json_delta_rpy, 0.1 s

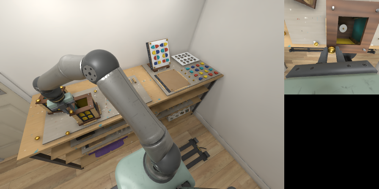R 498 355 173, 0 0 -100, 11 -99 0, 24. Base. Camera 2 116 726, 58 -29 -76, -44 -90 0

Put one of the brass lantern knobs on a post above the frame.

{"arm": {"position": {"x": 0.1, "y": -0.3, "z": -0.1}, "rotation": {"roll": 0.0, "pitch": 0.0, "yaw": -11.4}, "grip": 0.15}}
